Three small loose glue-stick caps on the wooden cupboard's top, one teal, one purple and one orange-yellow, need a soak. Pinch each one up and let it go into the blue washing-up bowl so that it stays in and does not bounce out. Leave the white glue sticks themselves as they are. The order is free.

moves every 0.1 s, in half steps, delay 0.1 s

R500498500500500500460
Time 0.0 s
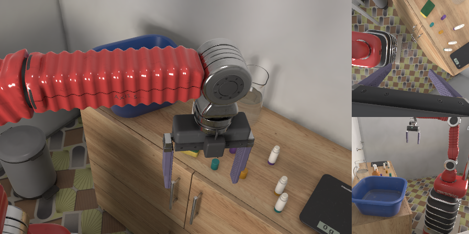C545 R522649354499600499599501514128

R504504510500500500460
R508514526500500500460
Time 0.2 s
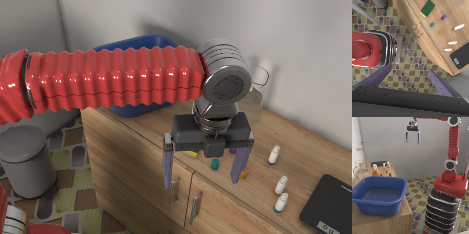C545 R522649355499600499599501514128

R514530545
R522542563500500500460
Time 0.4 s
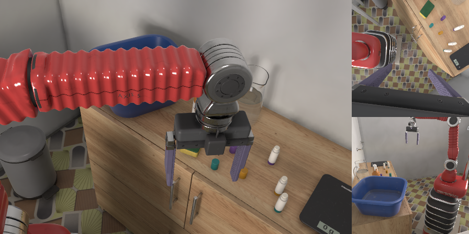C545 R523652359499600499599501514116

R527550577500500500460
R529556587501500499460
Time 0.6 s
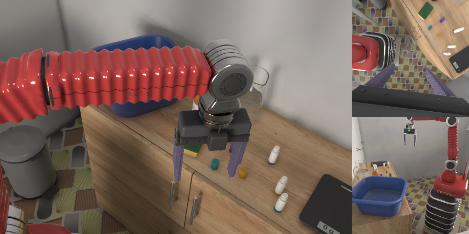C545 R526658367499600499599501514098

R528560589503500500460
R530562591503500500464
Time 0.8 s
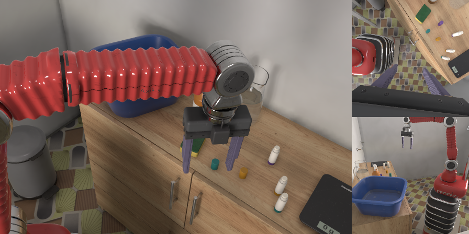C545 R529664377499600499599501514080

R530564591
R530562591
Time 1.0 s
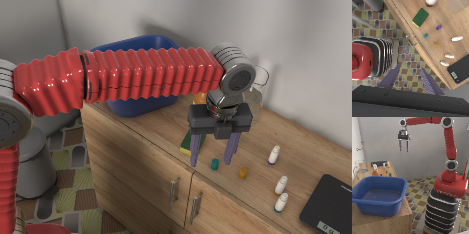C545 R532671386499600499599501514062

R531564590
R531564590
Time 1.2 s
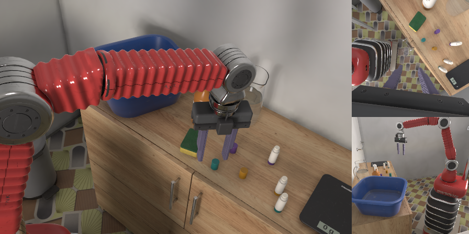C545 R535678396499600499599501514053

R530566588
R529568587503500497500
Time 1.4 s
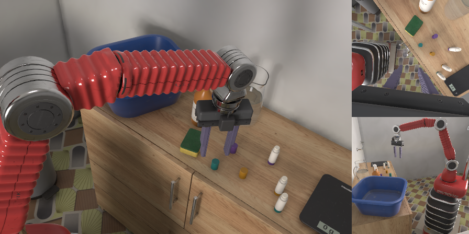C545 R538685405499600499599501514053

R529570584
R526570578
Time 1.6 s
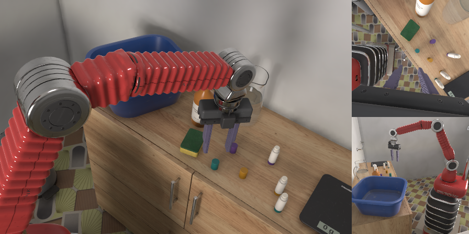C545 R541693414500600499599500514053

R522568565
R516564545
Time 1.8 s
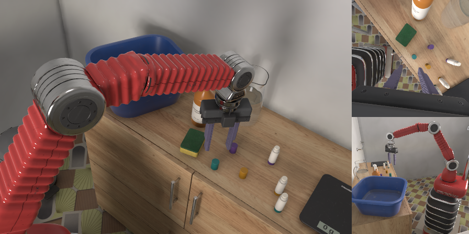C545 R543700421500600499599500514053

R511550526
R506536511
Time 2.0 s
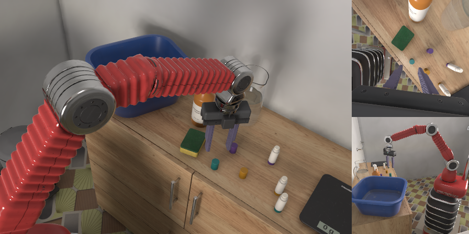C545 R544706425500600499599500514053

R501520504
R500508500
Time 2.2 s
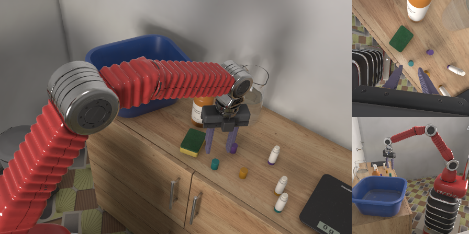C545 R544709425500600500599500514053

hold
hold
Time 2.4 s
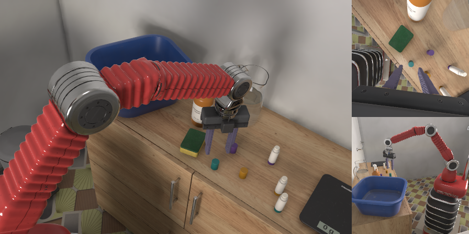C545 R544709425500600500599500514053

hold
hold
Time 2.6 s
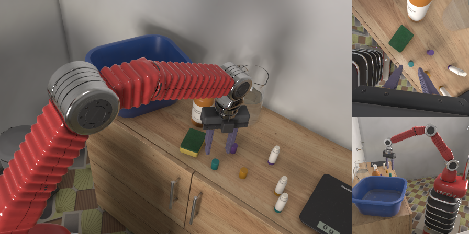C545 R544709425500600500599500514053

hold
R501496499
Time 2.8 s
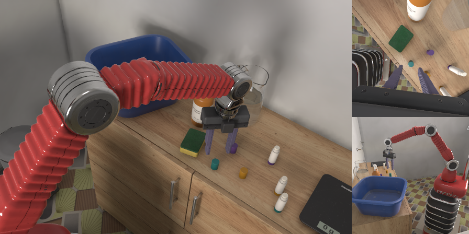C545 R544709425500600500599500514053

hold
hold
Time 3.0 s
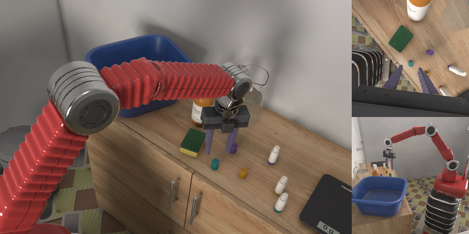C545 R545709425500600500599500514053

R499500499
R500518497
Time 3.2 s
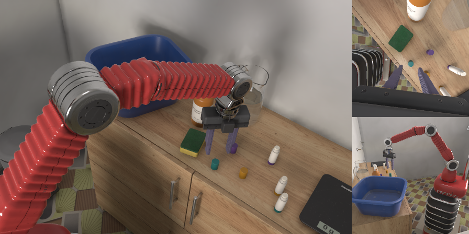C545 R544709425500600500599500514053

R501540496
R501560496
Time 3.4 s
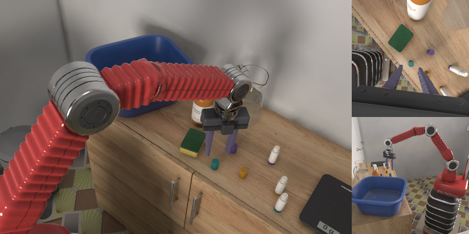C545 R545713425500600500599500514053

R500568497
R499562499
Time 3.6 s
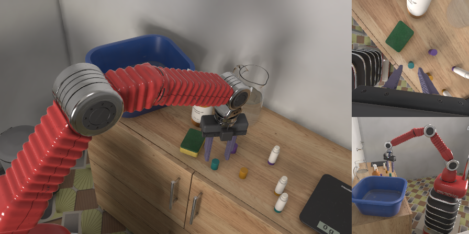C545 R545721424500600500599500514053

R500548500
R500532500500500500500
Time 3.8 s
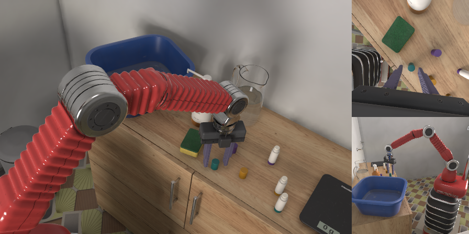C545 R545725424500600500599500514053

R500522500
hold
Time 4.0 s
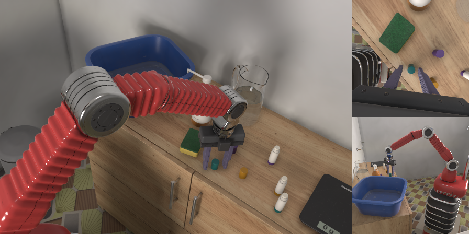C545 R545729424500600500599500514053

hold
hold
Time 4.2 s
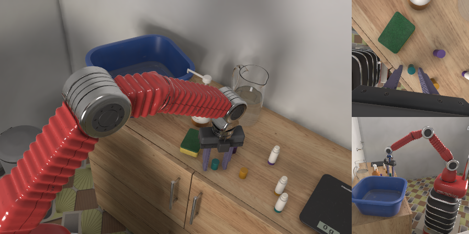C545 R545729424500600500599500514053

R500498500500500500460
R500498500500500500460
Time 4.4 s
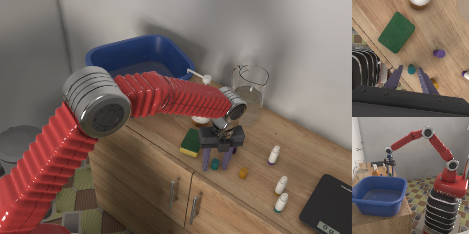C545 R545729424500600500599500514053

R500498500500500500460
hold
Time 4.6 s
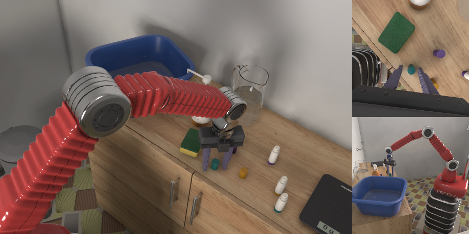C545 R545729424500600500599500514053

R501498499500500500460
R501498499500500500460
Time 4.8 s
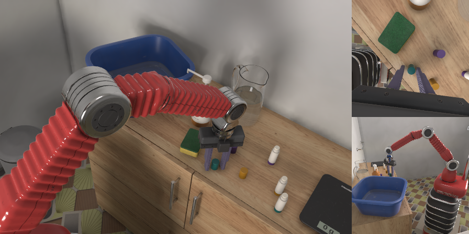C545 R545729424500600500599500514032

hold
hold
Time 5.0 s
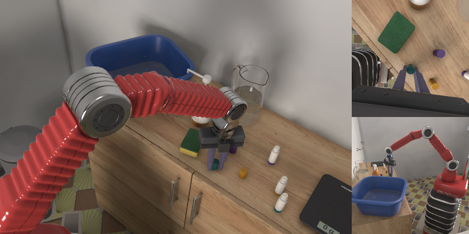C545 R545729424500600500599500514024

hold
hold
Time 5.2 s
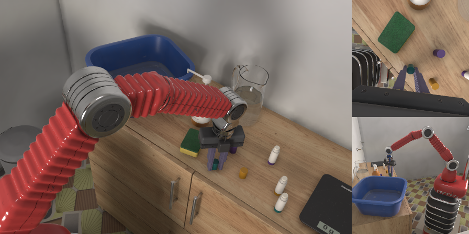C545 R545729424500600500599500514024

hold
hold
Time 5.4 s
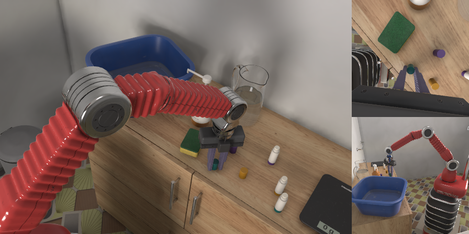C545 R545729424500600500599500514024

R499482499
R497462500
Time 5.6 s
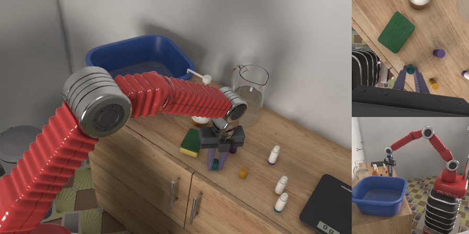C545 R545728424500600500599500514024

R496440504
R493426510
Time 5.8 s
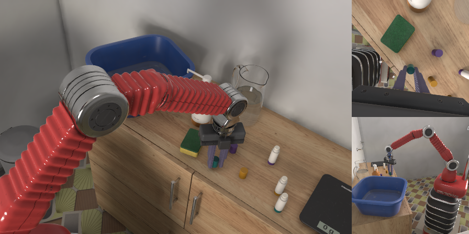C545 R544723424500600500599500514024

R481414521
R468408534
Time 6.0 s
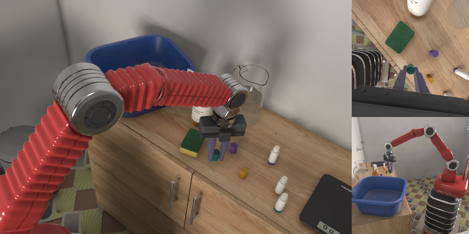C545 R544716426500600500599500514024

R456414546
R448422553
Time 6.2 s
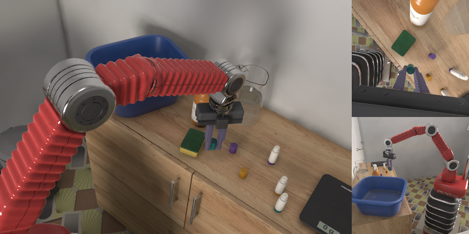C545 R540707430501600500599500514024

R443432561
R438440566
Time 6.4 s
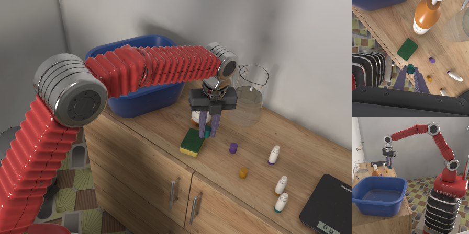C545 R532698437501600500599500514024

R435448571
R434452573
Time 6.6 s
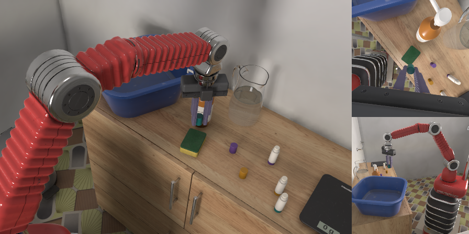C545 R526692444501600500599499514024

R433460574
R430464574
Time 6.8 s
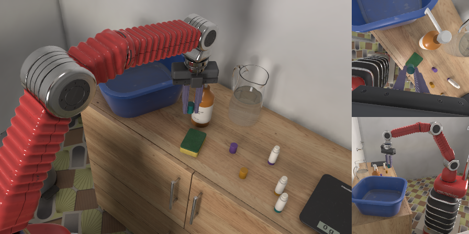C545 R518688452501600500599499514024

R428470575
R427474577
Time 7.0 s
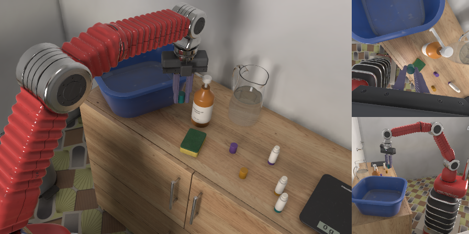C545 R513685458501600499599499514024

R428482578
R428486578
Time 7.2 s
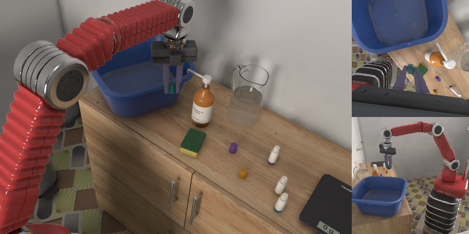C545 R503682468501600499599499514024

R428494578
R427500577501500501500
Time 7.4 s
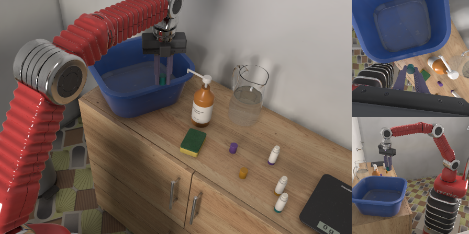C545 R495682476501600499599499514024

R428510578
R430520577
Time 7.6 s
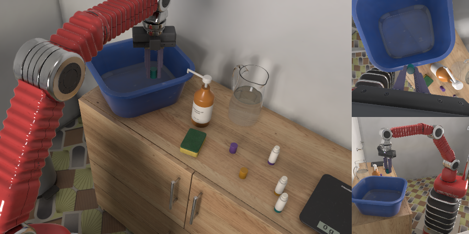C545 R488683484501600499599500514024

R431536573
R437550567
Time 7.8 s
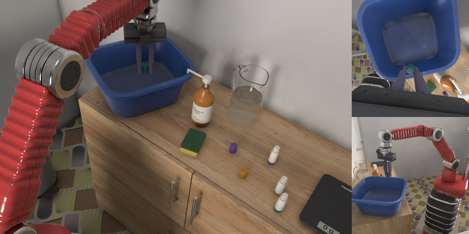C545 R480686492501600499599500514024

R448568556
R461582543
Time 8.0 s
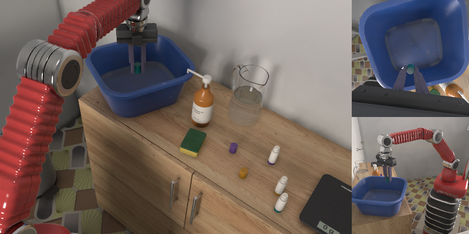C545 R474693498501600499599500514024

R476586527
R486582514
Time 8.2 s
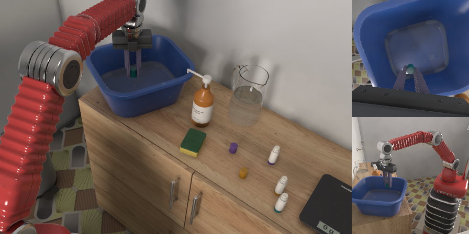C545 R471703502500600499599500514024

R494572506
R497558503
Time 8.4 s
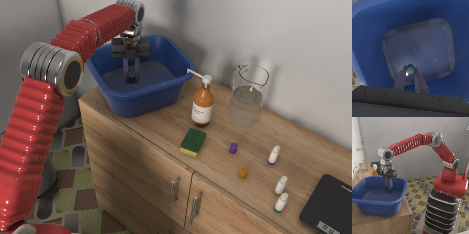C545 R471711502500600500599500514024

R500538500
R499524499
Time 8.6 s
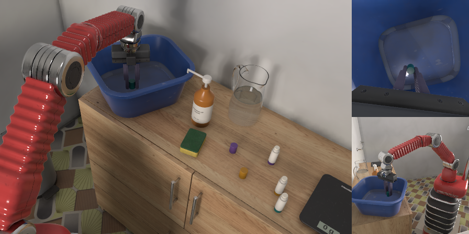C545 R470716503500600500599500514024

R501510499
hold
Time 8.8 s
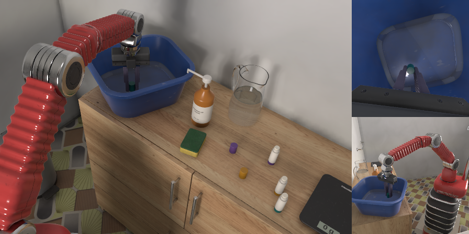C545 R470718503500600500599500514024

hold
hold
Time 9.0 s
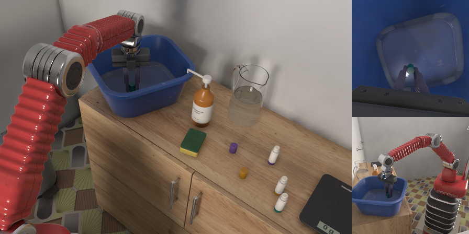C545 R471718502500600500599500514024

R499498499500500500530
hold
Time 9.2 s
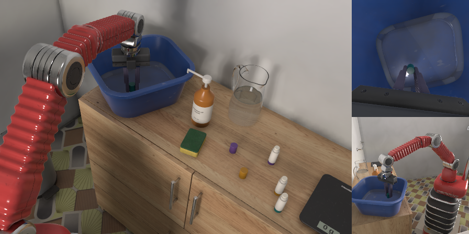C545 R471718502500600500599500514024

hold
hold
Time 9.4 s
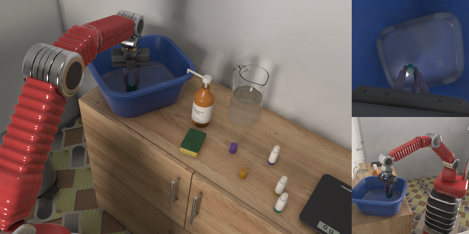C545 R470718502500600500599500514024

hold
hold
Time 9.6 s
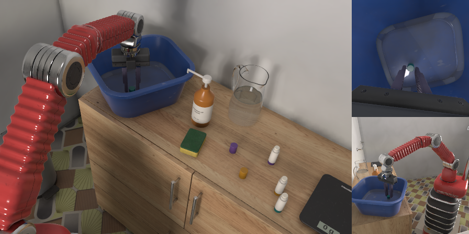C545 R470718502500600500599500514035

hold
hold
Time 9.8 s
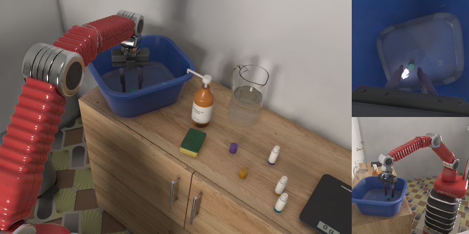C545 R470718502500600500599500514054

hold
hold
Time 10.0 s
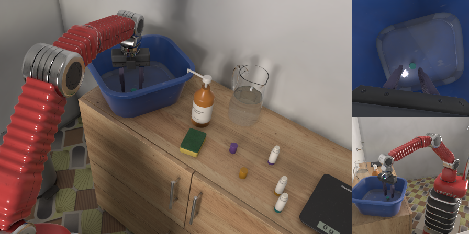C545 R470718502500600500599500514054

hold
hold
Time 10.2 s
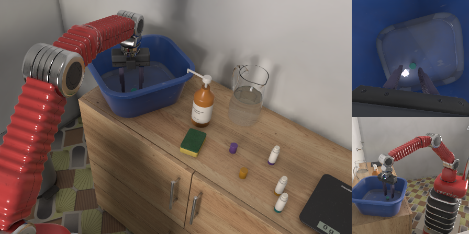C545 R470718502500600500599500514054

hold
R500478500
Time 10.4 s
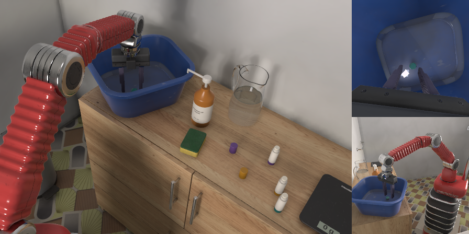C545 R470718502500600500599500514054

R501456499
R501432496
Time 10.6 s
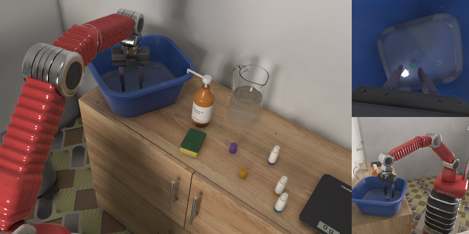C545 R470714502500600500599500514054

R506416492
R513402482
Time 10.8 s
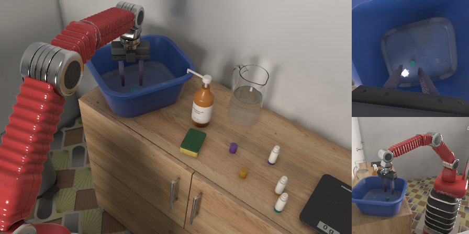C545 R471705502500600500599500514054

R523402469
R536412451
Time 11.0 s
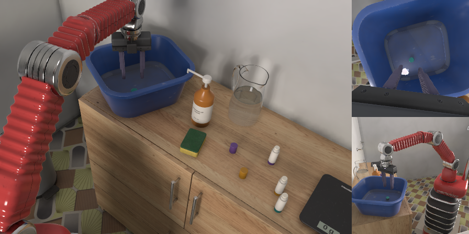C545 R472698500500600500599500514054

R548424437
R558440427
